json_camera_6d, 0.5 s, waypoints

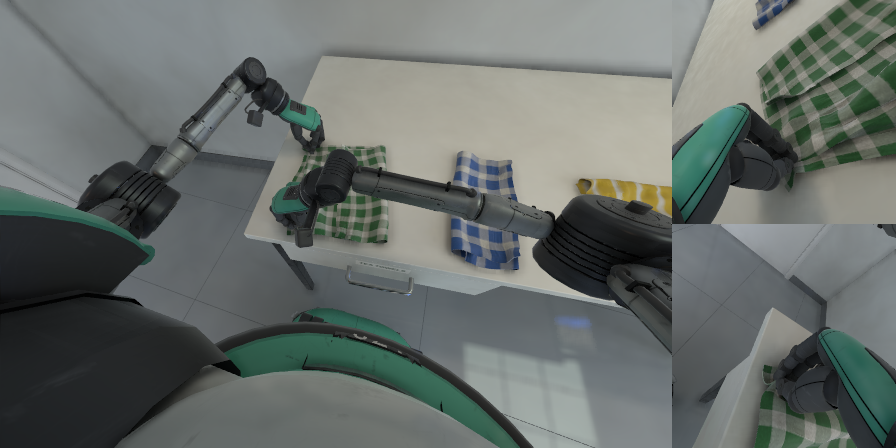R -94 2 526, 4 46 89, -95 -26 18, 0, tips 14 48 121, 20 56 125, 5 49 124, -13 49 121, -28 51 110. L -71 -214 637, 5 46 89, -100 4 4, 0, tips 14 -44 123, 21 -48 125, 4 -51 125, -13 -47 122, -28 -49 109. Base. Head 17 54. Camera 1257, -4 -46 -89
{"right": {"position": [-0.094, 0.002, 0.526], "rotation": [-0.318, 0.849, -0.423, -0.947, -0.265, 0.181], "gripper": 0.000, "thumb": [0.014, 0.048, 0.121], "index": [0.020, 0.056, 0.125], "middle": [0.005, 0.049, 0.124], "ring": [-0.013, 0.049, 0.121], "little": [-0.028, 0.051, 0.110]}, "left": {"position": [-0.071, -0.214, 0.637], "rotation": [0.015, 0.889, -0.458, -0.999, 0.035, 0.037], "gripper": 0.000, "thumb": [0.014, -0.044, 0.123], "index": [0.021, -0.048, 0.125], "middle": [0.004, -0.051, 0.125], "ring": [-0.013, -0.047, 0.122], "little": [-0.028, -0.049, 0.109]}, "base": [0.000, 0.000, 0.000], "head": [0.300, 0.950]}

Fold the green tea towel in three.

{"right": {"position": [-0.091, -0.012, 0.505], "rotation": [-0.318, 0.846, -0.429, -0.948, -0.271, 0.168], "gripper": 0.000, "thumb": [0.020, 0.072, 0.107], "index": [0.020, 0.040, 0.118], "middle": [0.005, 0.042, 0.120], "ring": [-0.013, 0.049, 0.121], "little": [-0.028, 0.051, 0.110]}, "left": {"position": [-0.069, -0.225, 0.616], "rotation": [0.023, 0.887, -0.461, -0.999, 0.042, 0.031], "gripper": 0.000, "thumb": [0.020, -0.073, 0.107], "index": [0.019, -0.030, 0.116], "middle": [0.005, -0.041, 0.120], "ring": [-0.013, -0.047, 0.122], "little": [-0.028, -0.049, 0.109]}, "base": [0.000, 0.000, 0.000], "head": [0.301, 0.950]}
